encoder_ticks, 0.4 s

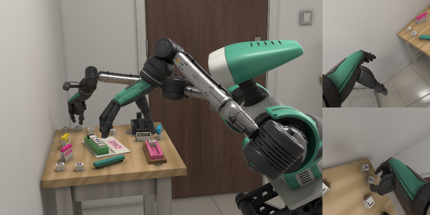R joints 128 33 -93 44 63 -81 59, 788 -395 46, 0 0 -100, 65 -76 0, 20, tips 15 22 124, 15 72 126, 7 43 74, -10 41 66, -22 39 60. L joints 149 67 -81 107 90 -96 38, 547 281 199, 0 1 -100, -100 1 0, 96, tips 15 12 123, 21 -106 124, 4 -106 125, -13 -107 122, -28 -104 102. Torso joints 46. Camera 508 1273 501, -4 -97 -24, -100 5 -3
3509,2427,989,2548,2761,1123,2724,20,15,22,124,15,72,126,7,43,74,-10,41,66,-22,39,60,3743,2813,1127,3262,3074,958,2486,96,15,12,123,21,-106,124,4,-106,125,-13,-107,122,-28,-104,102,46

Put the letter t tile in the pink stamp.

3489,2452,994,2587,2758,1146,2721,20,15,23,124,15,70,126,7,43,74,-10,41,66,-21,39,60,3742,2814,1127,3262,3074,958,2486,96,15,12,123,21,-106,124,4,-106,125,-13,-107,122,-28,-104,102,46
